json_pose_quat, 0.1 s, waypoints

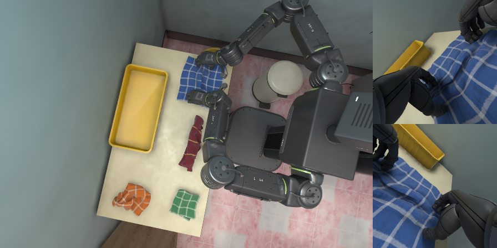R 511 -221 12, 1 0 -100, 100 -1 1, 45, tips 12 8 104, 17 65 105, 3 65 105, -11 64 103, -23 63 91. L 505 -65 12, 1 -1 -100, -99 12 -1, 46, tips 12 -7 104, 18 -62 105, 3 -68 105, -11 -60 102, -23 -60 92. Base. Camera 499 146 995, 2 -7 -100, -96 -27 0
{"right": {"position": [0.511, -0.221, 0.012], "rotation": [0.002, 0.711, 0.703, 0.003], "gripper": 0.045, "thumb": [0.012, 0.008, 0.104], "index": [0.017, 0.065, 0.105], "middle": [0.003, 0.065, 0.105], "ring": [-0.011, 0.064, 0.103], "little": [-0.023, 0.063, 0.091]}, "left": {"position": [0.505, -0.065, 0.012], "rotation": [0.000, -0.663, 0.749, -0.004], "gripper": 0.046, "thumb": [0.012, -0.007, 0.104], "index": [0.018, -0.062, 0.105], "middle": [0.003, -0.068, 0.105], "ring": [-0.011, -0.060, 0.102], "little": [-0.023, -0.060, 0.092]}, "base": [0.000, 0.000, 0.000]}

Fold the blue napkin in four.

{"right": {"position": [0.510, -0.222, 0.008], "rotation": [0.003, 0.710, 0.704, 0.001], "gripper": 0.031, "thumb": [0.013, 0.016, 0.104], "index": [0.017, 0.059, 0.105], "middle": [0.003, 0.059, 0.105], "ring": [-0.011, 0.054, 0.103], "little": [-0.023, 0.055, 0.091]}, "left": {"position": [0.506, -0.064, 0.007], "rotation": [0.001, -0.663, 0.749, -0.004], "gripper": 0.024, "thumb": [0.013, -0.015, 0.104], "index": [0.018, -0.056, 0.105], "middle": [0.003, -0.061, 0.105], "ring": [-0.011, -0.053, 0.102], "little": [-0.023, -0.052, 0.092]}}
